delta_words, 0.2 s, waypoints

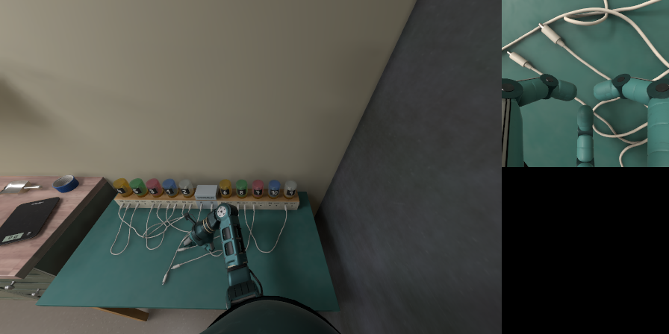R -221 745 320, -32 95 4, 85 27 45, 22, tips 0 -19 136, 17 10 137, -17 10 136. Base. Head 17 43. Camera 801, 0 68 73, 100 0 0

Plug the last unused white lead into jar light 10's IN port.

R left 32 down 4 near 32 tipnear 8 tipleft 6 open 1t500500500i500500500m500500500 B500500500 E499500
